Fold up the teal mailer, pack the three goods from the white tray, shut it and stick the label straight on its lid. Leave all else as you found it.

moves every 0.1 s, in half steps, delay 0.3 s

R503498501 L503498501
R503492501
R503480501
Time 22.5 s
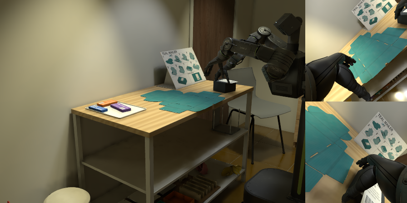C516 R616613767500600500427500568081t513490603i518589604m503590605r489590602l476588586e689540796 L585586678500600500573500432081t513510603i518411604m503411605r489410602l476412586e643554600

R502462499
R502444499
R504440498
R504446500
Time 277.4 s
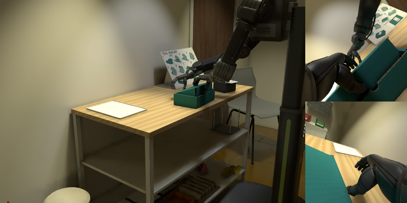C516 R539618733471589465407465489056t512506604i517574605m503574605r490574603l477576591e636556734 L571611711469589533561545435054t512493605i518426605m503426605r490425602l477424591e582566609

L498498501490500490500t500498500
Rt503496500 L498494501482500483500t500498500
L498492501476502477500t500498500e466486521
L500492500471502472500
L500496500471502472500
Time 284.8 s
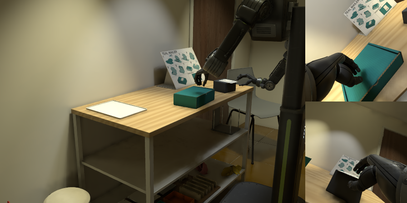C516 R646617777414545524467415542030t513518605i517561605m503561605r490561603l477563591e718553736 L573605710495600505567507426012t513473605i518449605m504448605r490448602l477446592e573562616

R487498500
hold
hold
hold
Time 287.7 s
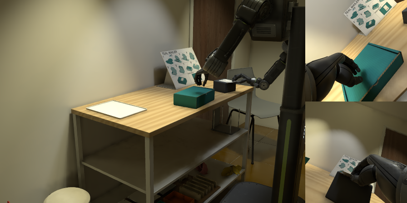C516 R639617779414545524467415541000t513534604i518543605m504547606r490549602l477547591e714555737 L573605710495600505567507426012t513473605i518449605m504448605r490448602l477446592e573562616

R519460492t500505499i499496498m500498499r500501501
R519452492
R517442493
R517432493i500495498r500499500l500501501
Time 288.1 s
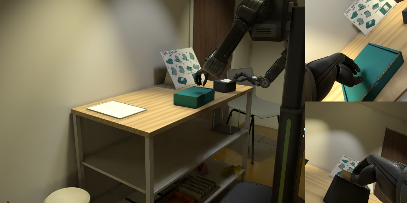C516 R641613778414545524467415542000t513535603i518544605m504545605r490548601l477545591e718552739 L573605710495600505567507426012t513473605i518449605m504448605r490448602l477446592e573562616

R517422493t501507498i500494498
R515418494t501508497m500497499
R512426493i499493497r500499499l500499500
R508440493t500509497i499492497m500496498
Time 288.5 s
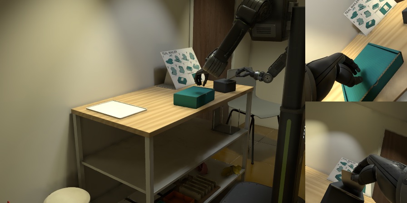C516 R644604778414546524467415542000t513535604i517544605m504545605r490549602l477547591e726544740 L573605710496600505567507426012t513473605i518449605m504448605r490448602l477446592e573562616

R504464495r500499500
R501482497r500501500
Rt501505498i500495498m500498499
hold
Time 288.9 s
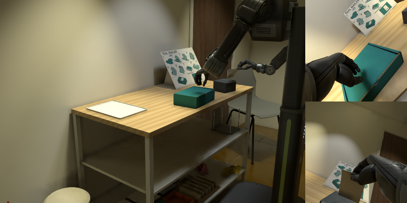C516 R646592777414546524467416542000t513535604i517544605m504545605r490547601l477547592e732533743 L573605710495600505567507426012t513473605i518449605m504448605r490448602l477446592e573562616

hold
R492498489t500506498
R478500480503498501500
R457500462505496502500
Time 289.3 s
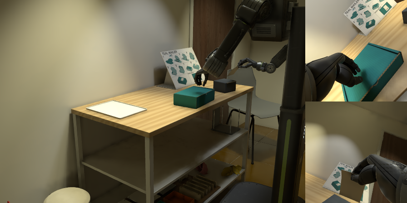C516 R646590777414545524467415542000t513535604i517544605m504545605r490548601l477547592e733531744 L573605710495600505567507426012t513473605i518449605m504448605r490448602l477446592e573562616

R436502446508492502500
R420502432510490501500e477548483
R408502423511488503500t501508497i500494497l500499500
R402502419511488503500t501509497i500493497m500497499
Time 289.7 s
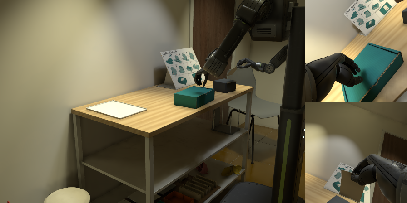C516 R643590774414545524467415540000t513535604i517544605m504545605r490548601l477547592e732534743 L573605710495600505567507426012t513473605i518449605m504448605r490448602l477446592e573562616

R402504419511486503500
R408502423511488503500i499493497
R416502429510488501500l500499500
R435500444507490501500
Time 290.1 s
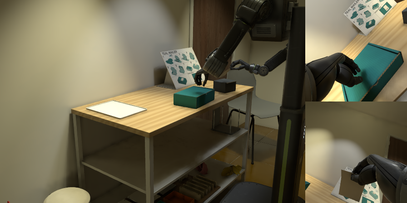C516 R628591763412542521466412534000t513535604i518544605m504545605r490548601l477546592e727543739 L573605710495600505567507426012t513473605i518449605m504448605r490448602l477446592e573562616

R455500459
R476500477503496501500
R492500489503498501500t500507498
Rt500505498i499495498m500498499r500501500
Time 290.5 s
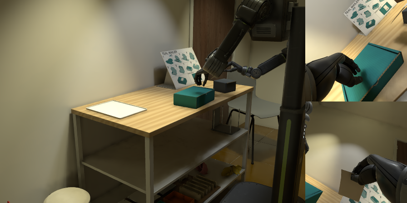C516 R613591751410539518466410526000t513535604i518544605m503545605r490548601l477545592e720553734 L573605710495600505567507426012t513473605i518449605m504448605r490448602l477446592e573562616

hold
hold
R490500490 L496486497500504500500
R476500481499498503500 L490468499502512499500
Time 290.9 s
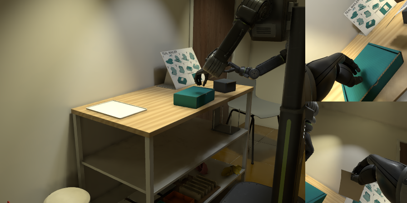C516 R610592748410539517466409524000t513535604i518544605m503545605r490548601l478545592e718555733 L573605710495600505567507426012t513473605i518449605m504448605r490448602l477446592e573562616

R453502464498498505500 L478440501504522500500
R434504449498496505500 L468418504506532499500
R416504434498494505500 L462404505508540498500
R404504424503492505500t501507498i500494498 L459406504508546498500e428430480
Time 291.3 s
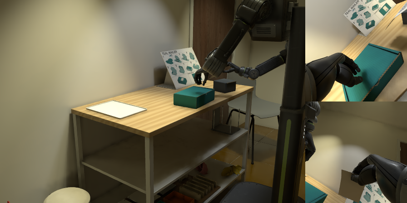C516 R608592747409539517466409524000t513535604i517544605m503545605r490549601l478545592e717556733 L572603710496600505566507425012t513473605i518449605m504448605r490448602l477446592e572561616

R400502420506488503500t501508497i500493497 L456428503507548496500
R400502420513486502500t501509497m500497498l499499500 L455452504507550496500
R406500424515486499500 L454476507507550496500
R417500431519486497500e427524492 L454488507508548498500
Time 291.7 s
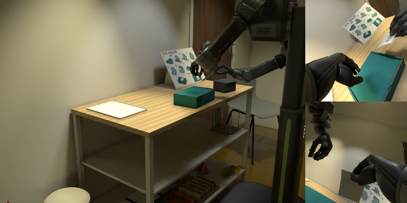C516 R595593738408535514468408524000t513535604i517544605m503545605r490549601l478545592e708563727 L566589711498600510548509413012t513473605i518449605m504448605r490448602l477446592e562553612

R436500446517488498500l500499500 L454496507508548498500
R457500462514490497500 L455500506508548498500
R478500480 L454504507508548498500
Rt500505499i500494498m501498500r500501500l500499500 L454512507508548498500
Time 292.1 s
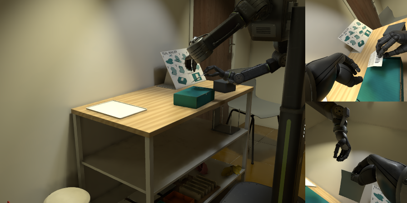C516 R578593725407534510467406514000t513535604i517544605m503545605r490549601l477544592e694569723 L559583712503599513521512403012t513473605i518449605m504448605r490448602l477446592e553542609

L454532507508548498500
Rm500498499 L455552509508546498500
Rt500506498i499495498l500499500 L459568509508546498500
R502500499501500502500 L463572507508542498500
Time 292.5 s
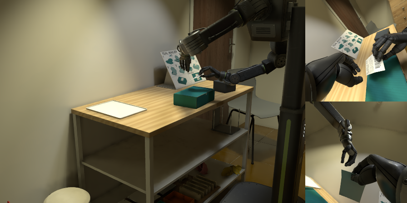C516 R572593720407535508466406507000t513535604i518544605m503545605r490549601l477543592e689571723 L551584714509598516493516402012t513473605i518449605m504448605r490448602l477446592e548534611

L473562505508534498500
L481544503506524499500
L491524500
hold
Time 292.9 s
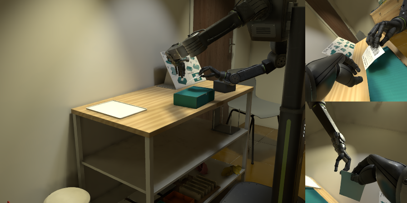C516 R572593720407535508466406507000t513535605i517543605m503545605r490550601l477542592e689571723 L543594715515598517467521408012t513473605i518449605m504448605r490448602l477446592e549538619

hold
hold
hold
hold
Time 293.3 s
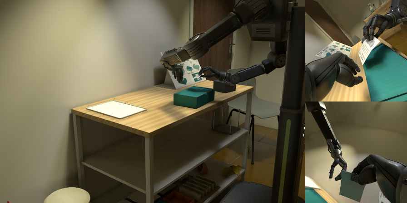C516 R572593720406534508466406506000t513535604i517543605m503545605r490550601l477542592e689571723 L540600716518597518458523412012t513473605i518449605m504448605r490448602l477446592e552541626

R503498501
L504498500
R503500501
hold
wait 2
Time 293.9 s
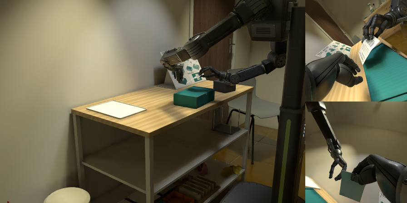C516 R572593720406534508466406506000t513535604i517543605m503545605r490550601l477542592e689571723 L540600716517597517458523412012t513473605i518449605m504448605r490448602l477446592e552541625

R501512502504500503500
R497524504505500504500
R496540505506498506500
R496546505503498505500
R499544503
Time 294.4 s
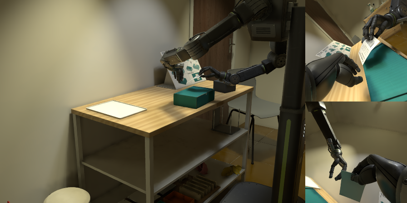C516 R572594720406534508467406506000t513535604i517543605m503545605r490550601l477542592e688571724 L540600716517597517458523412012t513473605i518449605m504448605r490448602l477446592e552541625

R504540498500500500500
R509534495498502496500
R511530492496502493500
R513526491494502489500
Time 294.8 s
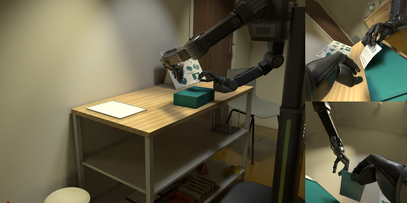C516 R571601721405531508470405504000t513535604i517543605m503545605r490550601l477542592e683571724 L540600716517597517458523412012t513473605i518449605m504448605r490448602l477446592e552541625

R511526492491502487500
R510524493489502483500
R510522493485504481500
R509518495487504480500
